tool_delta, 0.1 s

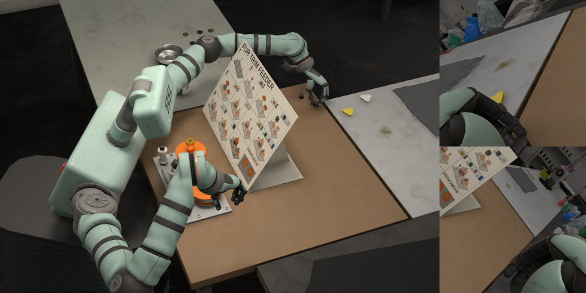R 18 1190 1080, 0 100 1, 85 0 52, 32, tips 13 17 105, 18 61 105, 3 61 105. L 323 1406 1730, -6 94 -34, -94 7 34, 8, tips 13 -29 104, 18 -51 106, 3 -48 105. Base. Camera 1428, 0 68 73, 100 0 0

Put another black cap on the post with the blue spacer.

R500500500500500500501t500499500i500501500 L502501481500500500492t500491498i499507498m500503499 B500500500
